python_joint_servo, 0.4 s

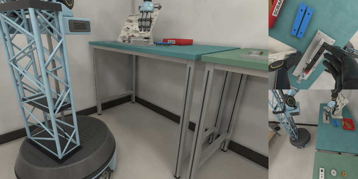R joints -26 46 -69 110 50 61 106, 617 -239 976, 0 0 -100, -99 -16 0, 72, tips 0 -48 176, 30 46 178, 0 46 178, -30 46 178. Torso joints 480. Base. Camera -510 -825 951, 80 49 -35, 53 -85 1
arm.servo_j([-0.450, 0.811, -1.199, 1.923, 0.876, 1.063, 1.849])
arm.gripper.move(0.072)
arm.move_thumb(0.000, -0.048, 0.176)
arm.move_index(0.030, 0.046, 0.178)
arm.move_middle(0.000, 0.046, 0.178)
arm.move_ring(-0.030, 0.046, 0.178)
torso.move(0.480)
base.move(0.000, 0.000, 0.000)

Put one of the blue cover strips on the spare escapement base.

arm.servo_j([-0.229, 0.776, -1.005, 1.769, 0.760, 1.036, 1.181])
arm.gripper.move(0.073)
arm.move_thumb(0.000, -0.049, 0.176)
